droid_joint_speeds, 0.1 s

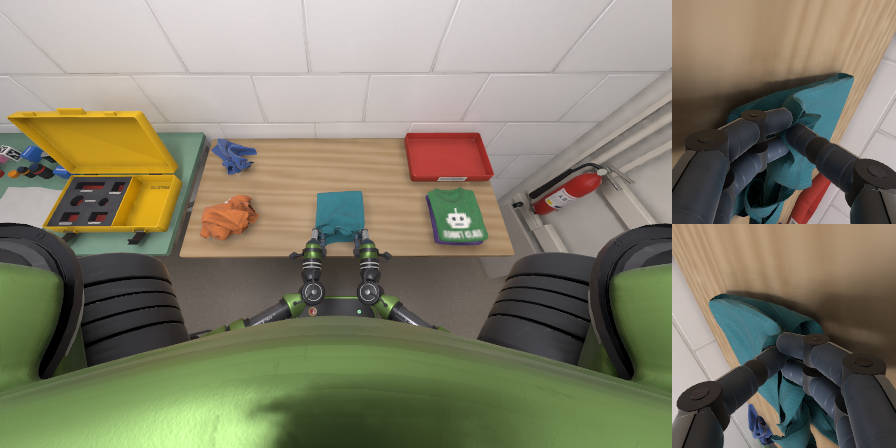R joints -51 -33 107 -104 -53 -59, 391 -91 49, 78 11 -62, -63 13 -77, 0, tips 0 -7 146, 12 4 145, -12 4 148. L joints -58 -29 105 -100 -60 -63, 391 62 49, 78 -10 -62, 63 14 77, 0, tips 0 10 144, 12 -3 146, -12 -2 147. Torso joints 657. Base. Head 0 66. Camera 90 0 839, 41 0 -91, 0 -100 0

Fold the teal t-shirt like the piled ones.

[0.00, 0.00, 0.00, 0.00, 0.00, 0.00, 1.00, 0.000, 0.000, 0.000, 0.000, 0.000, 0.000, 0.000, 0.000, 0.000, -0.02, -0.02, 0.01, 0.00, -0.02, 0.01, 1.00, 0.000, 0.000, 0.000, 0.000, 0.000, 0.000, 0.000, 0.000, 0.000, 0.000, 0.000, 0.000, 0.00, 0.00, 0.00]
